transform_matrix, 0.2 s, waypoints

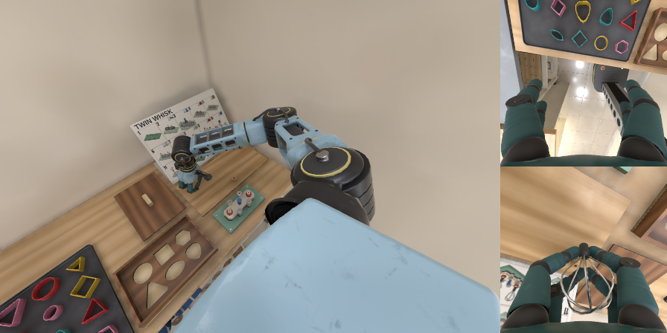R 512 -259 86, 15 4 -99, -26 97 0, 9, tips 18 -12 130, 19 13 130, -19 7 130, -19 -4 131. L 327 363 289, 0 0 -100, 0 -100 0, 112, tips 19 66 131, 19 -66 131, -19 -66 131, -19 66 131. Base. Head -56 51. Camera 96 -63 687, 35 -53 -77, -83 -56 0
right matrix: -0.956 -0.256 0.145 0.512 -0.254 0.967 0.037 -0.259 -0.150 -0.002 -0.989 0.086; gripper: 0.009; thumb: 0.018 -0.012 0.130; index: 0.019 0.013 0.130; middle: -0.019 0.007 0.130; ring: -0.019 -0.004 0.131
left matrix: 1.000 -0.001 -0.002 0.327 -0.001 -1.000 -0.002 0.363 -0.002 0.002 -1.000 0.289; gripper: 0.112; thumb: 0.019 0.066 0.131; index: 0.019 -0.066 0.131; middle: -0.019 -0.066 0.131; ring: -0.019 0.066 0.131
base: 0.000 0.000 0.000
head: -0.982 0.882

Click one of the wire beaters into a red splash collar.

right matrix: -0.804 -0.585 0.104 0.441 -0.578 0.811 0.093 -0.253 -0.138 0.015 -0.990 0.088; gripper: 0.000; thumb: 0.018 0.002 0.123; index: 0.019 -0.010 0.119; middle: -0.019 -0.016 0.117; ring: -0.019 0.020 0.115
left matrix: 1.000 -0.001 -0.001 0.327 -0.001 -1.000 -0.001 0.364 -0.001 0.001 -1.000 0.289
